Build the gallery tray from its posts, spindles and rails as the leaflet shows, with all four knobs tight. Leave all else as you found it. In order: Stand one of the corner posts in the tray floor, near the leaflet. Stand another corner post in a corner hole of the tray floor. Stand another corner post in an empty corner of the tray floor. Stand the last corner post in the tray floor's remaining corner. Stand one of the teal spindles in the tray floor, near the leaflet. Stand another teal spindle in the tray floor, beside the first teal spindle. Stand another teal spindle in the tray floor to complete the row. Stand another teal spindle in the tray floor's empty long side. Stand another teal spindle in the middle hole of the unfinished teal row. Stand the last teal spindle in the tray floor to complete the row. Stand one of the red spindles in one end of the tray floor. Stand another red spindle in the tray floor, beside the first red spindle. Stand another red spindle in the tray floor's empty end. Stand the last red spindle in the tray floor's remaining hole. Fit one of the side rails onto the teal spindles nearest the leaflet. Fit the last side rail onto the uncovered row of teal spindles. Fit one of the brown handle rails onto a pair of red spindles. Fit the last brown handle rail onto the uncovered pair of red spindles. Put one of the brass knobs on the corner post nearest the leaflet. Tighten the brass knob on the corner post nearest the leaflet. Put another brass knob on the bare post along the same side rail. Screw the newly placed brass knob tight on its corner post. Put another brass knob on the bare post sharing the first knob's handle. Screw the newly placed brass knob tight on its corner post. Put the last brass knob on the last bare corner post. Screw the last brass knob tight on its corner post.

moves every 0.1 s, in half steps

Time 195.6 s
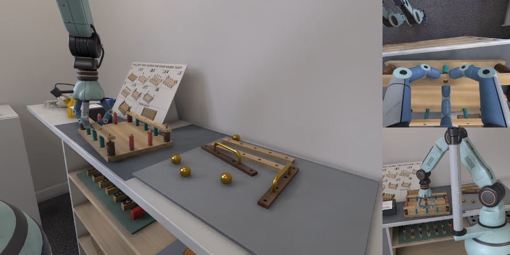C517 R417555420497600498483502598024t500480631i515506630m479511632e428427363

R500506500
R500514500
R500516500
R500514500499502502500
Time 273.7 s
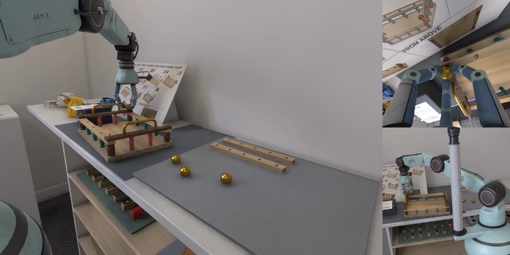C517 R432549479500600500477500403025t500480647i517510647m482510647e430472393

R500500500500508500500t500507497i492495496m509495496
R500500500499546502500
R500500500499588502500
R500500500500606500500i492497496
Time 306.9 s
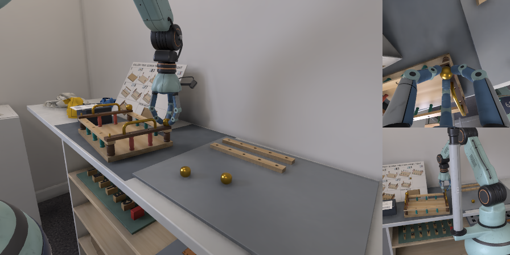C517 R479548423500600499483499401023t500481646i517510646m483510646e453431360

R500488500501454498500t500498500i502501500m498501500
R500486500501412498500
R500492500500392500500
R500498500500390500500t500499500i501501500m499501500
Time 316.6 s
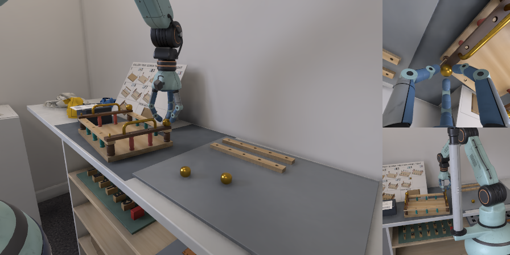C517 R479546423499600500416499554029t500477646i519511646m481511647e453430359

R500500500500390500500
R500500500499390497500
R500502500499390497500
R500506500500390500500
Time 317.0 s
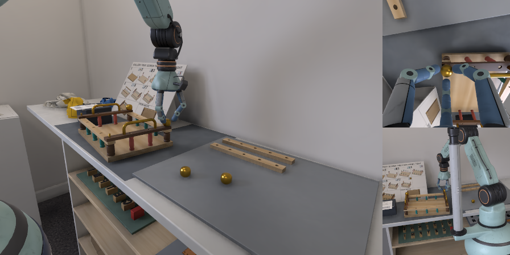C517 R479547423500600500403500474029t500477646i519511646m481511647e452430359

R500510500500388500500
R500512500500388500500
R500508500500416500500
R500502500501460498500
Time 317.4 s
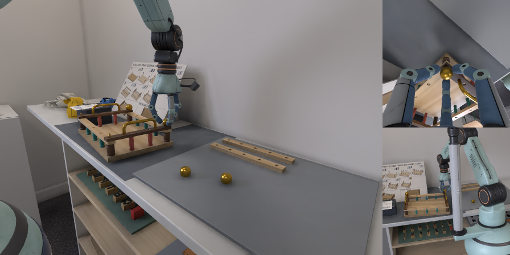C517 R479549423499600499443499418029t500477646i519511646m481511647e453431360

R500500500
hold
hold
Rt500504501i496498501m505497500
hold
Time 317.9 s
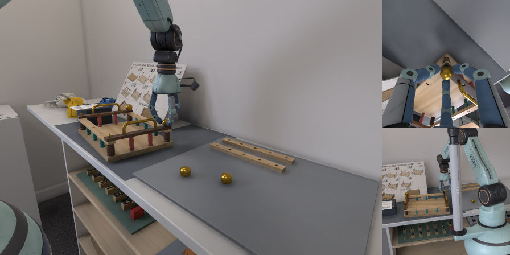C517 R479549423500600500444500417028t500478646i519511646m481511647e453431360

Rt500504500i496498500
Rt500506499i499500499m500500499
Rt500504498i495497497m505497497
Rt500506497i491495495m510495495
Rt500507497i488493495m513493495
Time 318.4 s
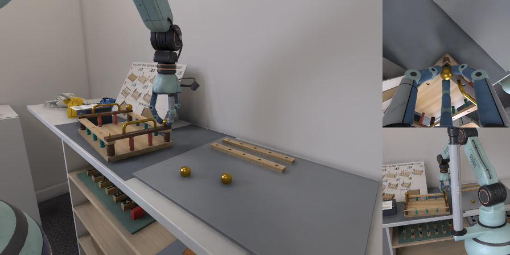C517 R479549423500600500443500418023t500482646i517510646m483510647e453431360

Rt500506498i491494496m510494496
R500500500500524500500m510495496
R500500500499568502500i491495496
R500500500499600502500t500506497i490496496m509495496
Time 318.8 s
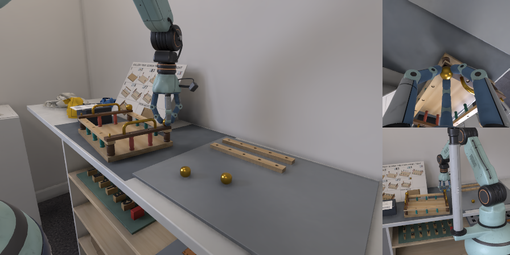C517 R479549423499600499419499441022t500481647i517509647m484510647e453431360

R502500501500610500500
R500500500500610500500t500507497i488496495m510493495
R500500500502610501500t500508496i487495494m511492494
R500500500502610501500i486495494
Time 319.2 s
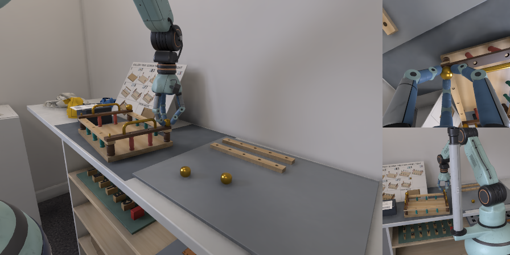C517 R479549423500600500402499520022t500482646i517509647m484510647e453431360

R500500500500610500500m511492494
R500500500499612502500i486496494
R499500502500612500500t500508497i486497494m510490494
R502500501500610500500
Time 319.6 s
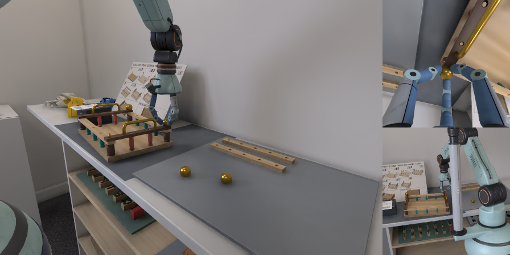C517 R479549423500600500449500586021t500482646i517508647m484510647e453430360

R502500501502612501500
R502500501502612501500
R502500501500610500500
R502500501500610500500i486497494
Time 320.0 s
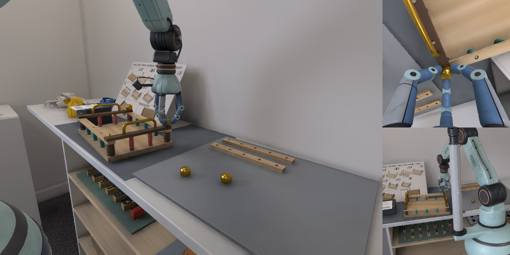C517 R479549423500600500530500595021t500482646i517508647m484510647e453430360

R502500501502612501500
R502500501502612501500
R502500501500610500500
R502500501500610500500
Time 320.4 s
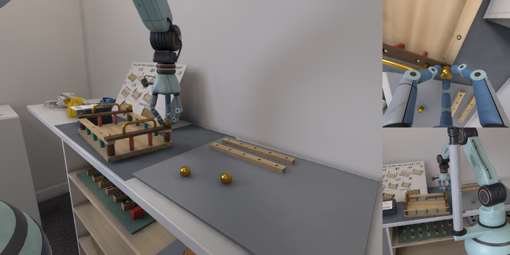C517 R479549423500600500586500551021t500481646i516509647m484509647e453431360

R502500501502612501500
R502500501502612501500
R502500501500610500500
R500500500500608500500
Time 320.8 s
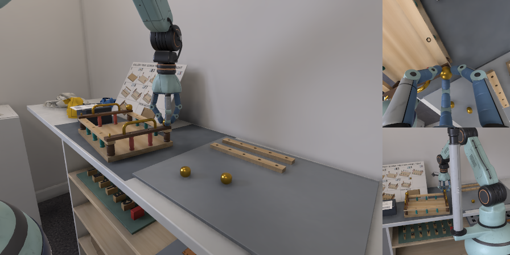C517 R479549423500600499592500460021t500481647i515510646m483509647e453431360

R500500500500610500500
R500500500500610500500
R500500500502610501500
R500500500502612501500
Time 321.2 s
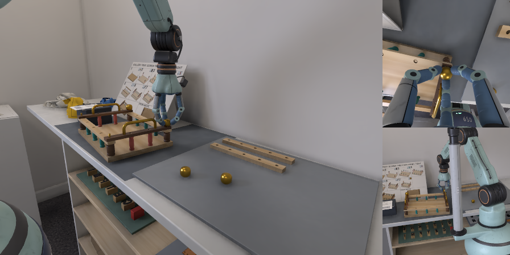C517 R479549423500600500532500405021t500482646i515510646m483509647e453431360

R500500500500610500500
R500500500500586500500
R500500500500542500500
Ri489495495
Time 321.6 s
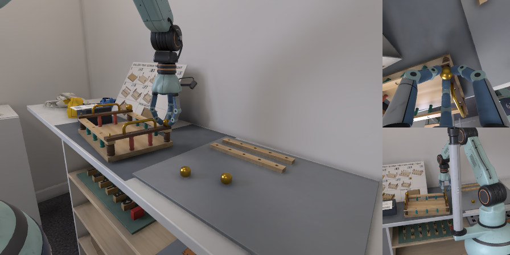C517 R479549423500600500483500401021t500482646i515510646m483509647e453431360

hold
R500500500500500500500
R500498500t500504498i494497497m506496497
R500496500t500501500i499500500m501500500
R500492500500474500500t500498500i502501500m498501500
R500486500500430500500t500496500i503502500m497502500
R500488500500400500500
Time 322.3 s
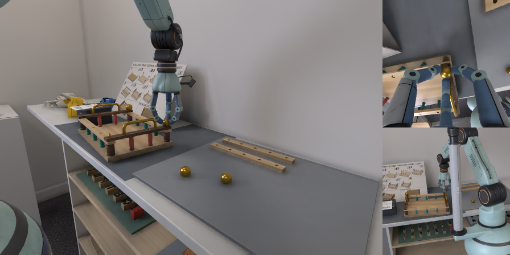C517 R479547423500600500507500400026t500479647i517511647m481510647e453430360

R500496500501388498500t500498500
R500500500499386497500i502500500
R500500500498388499500
R500500500500388500500
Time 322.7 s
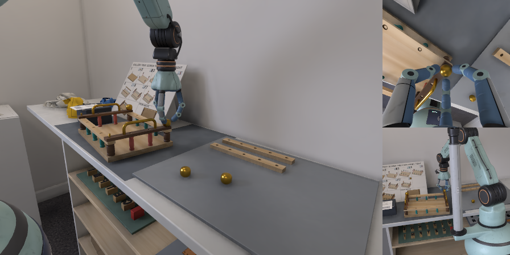C517 R479547423500600499580499439030t500477647i519512647m480511647e452430359

R500500500500390500500
R500500500500388500500
R500500500500388500500
R500500500501388498500
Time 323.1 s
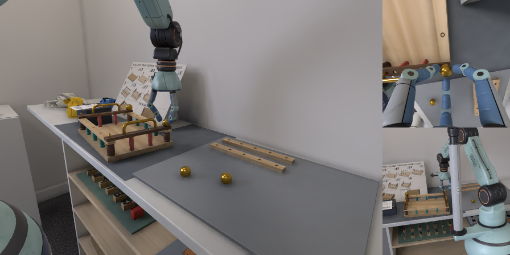C517 R479547423500600500598500519030t500477647i520512647m480512647e452430359

R500500500501388498500
R500500500498388499500
R500500500498388499500
R500500500500388500500
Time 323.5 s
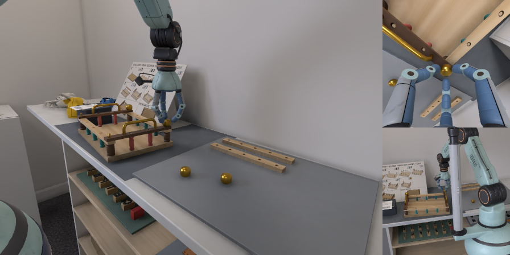C517 R479547423500600500560500580030t500477647i520512647m480512647e452429359

R500500500500386500500
R500500500499386497500
R500500500499388497500
R500500500500390500500
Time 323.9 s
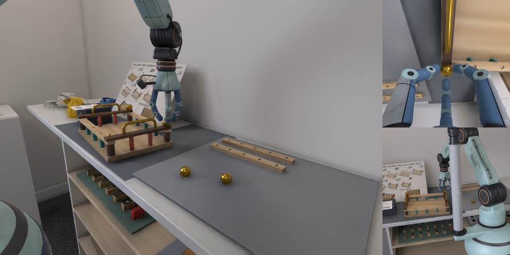C517 R479547423500600500468500595030t500477647i520512647m480512647e452429359

R500500500500388500500
R500500500498388499500
R500500500498388499500
R500504500500388500500
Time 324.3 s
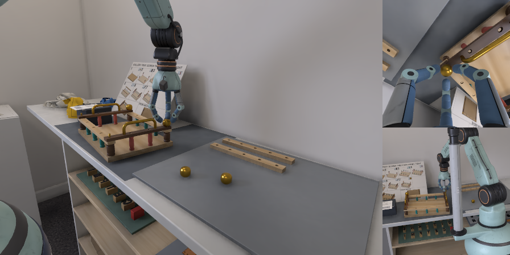C517 R479547423499600500408500539030t500477647i520512647m480512647e453430359

R500508500500388500500
R500510500499388497500
R500510500499390497500
R500508500500414500500
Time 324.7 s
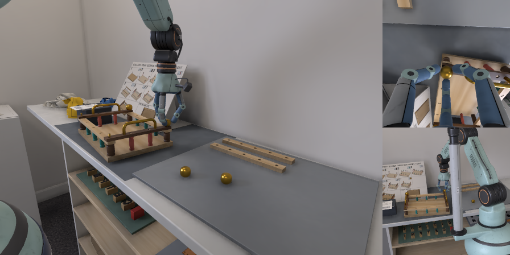C517 R479549423500600499410500457030t500477647i520512647m480512647e453431360

R500504500500458500500
hold
R500498500
hold
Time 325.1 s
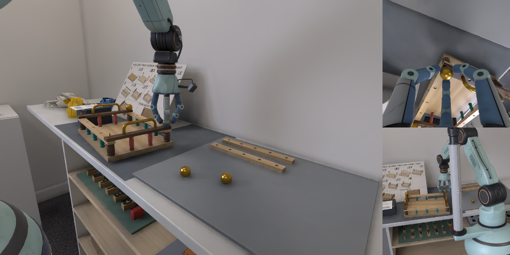C517 R479549423500600499419500441030t500477647i520512647m480512647e453431360

hold
Rt500505500i496497500m506497500
hold
Rt500505500i496497500
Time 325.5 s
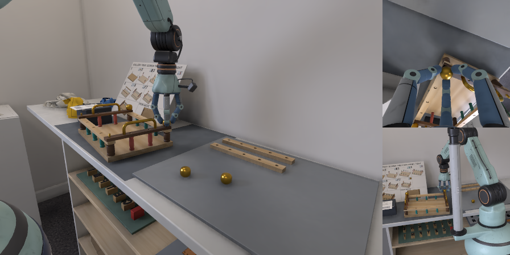C517 R479549423500600499419500441024t500481647i518510647m482510648e453431360

Rt500501500i499499500m503499499
Rt500506497i492496496m509495495
Rt500512494i485492492m516490491
R500502500500506500500t500516492i480489488m521488487
R500500500500542500500
R500500500502582501500t500510495i487493493m514491492
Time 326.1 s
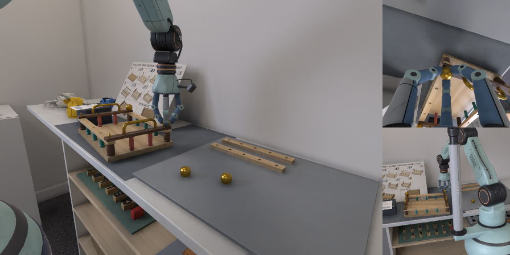C517 R479549423500600499412500453021t500482646i516509646m484510647e453431360

R500500500502600501500t500511495i486492493m515491492
R500500500500604500500t500512494i484492491m516489491
R500500500500602500500t500514493i482491490m518488489
R500500500500602500500i481490489m519488489
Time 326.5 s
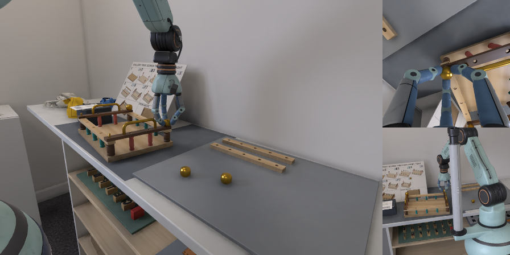C517 R479549423500600500402500517021t500482646i517509646m484510647e453431360

R500500500502604501500
R500500500502604501500i480492489m518487489
R500500500500604500500
R501500503500602500500
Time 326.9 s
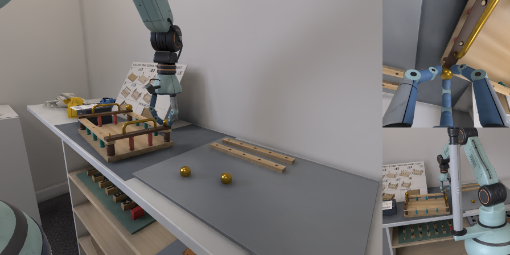C517 R479549423500600500451500587021t500482646i517509646m484510647e453431360

R501500503500602500500
R502500501500604500500
R502500501500602500500
R502500501500604500500
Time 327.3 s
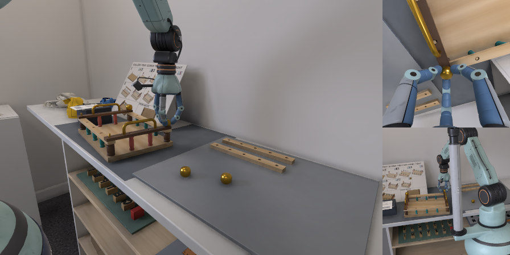C517 R479549423500600499525501597021t500482646i517508646m484509647e453431360

R502500501502604501500
R502500501502604501500
R502500501500602500500
R501500503500596500500t500515493i479493489m517487489
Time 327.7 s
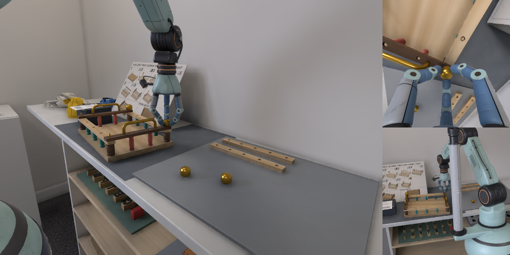C517 R479549423500600499586501551021t500482646i517508646m485510646e453431360

R501500503500560500500
hold
R502500501500504500500
hold
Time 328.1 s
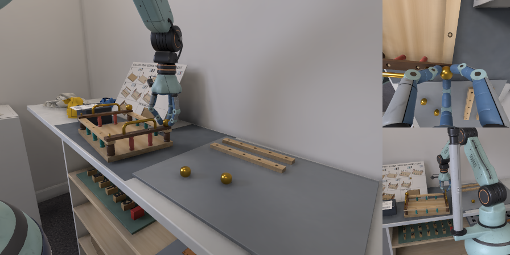C517 R479549423499600499596501527021t500482646i517508646m485510646e453431361

Ri479494489m516485489
Rt500518491i475493487m519484487
Rt500521489i471490483m523481483
Rt500522488i470490482m524481482
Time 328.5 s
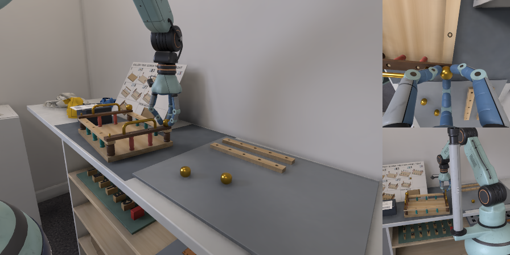C517 R479549423499600499596501526020t500482646i517508646m485510646e453431361

R501502503
R502504501500508500500m524481482
R502504501500544500500
R502504501500584500500
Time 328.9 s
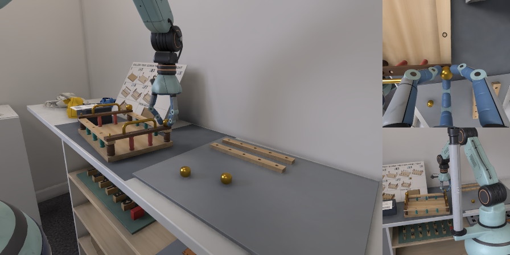C517 R479549423499600499600501504020t500482646i516508646m485509646e453431361

R502504501500604500500
R503504502500600500500
R503504502500564500500i470492482m523479482
R502504501501524498500i469496482m522476481
